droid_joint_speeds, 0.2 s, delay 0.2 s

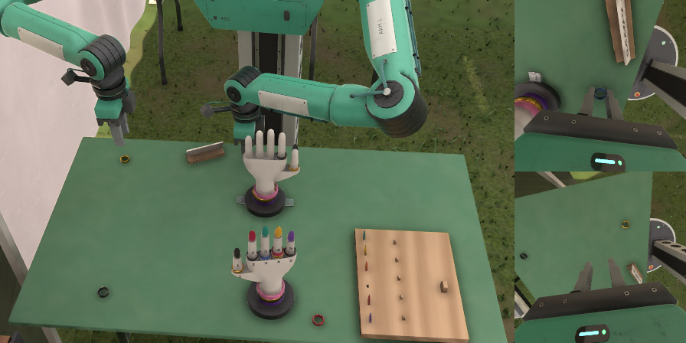R joints 70 62 -81 129 -102 89 -28, 434 -260 178, -1 1 -100, -100 -8 1, 31. L joints 73 13 -116 123 -121 76 32, 300 -2 33, 1 0 -100, -100 -8 -1, 22. Torso joints 666. Base. Camera 1388 207 1094, -69 -12 -71, -16 99 -1

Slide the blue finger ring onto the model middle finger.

[0.00, 0.00, 0.00, 0.00, 0.00, 0.00, 0.00, 0.72, 0.39, 0.07, 0.32, 0.26, 0.51, 0.14, 0.01, 0.84, 0.000, 0.000, 0.000, 0.00]
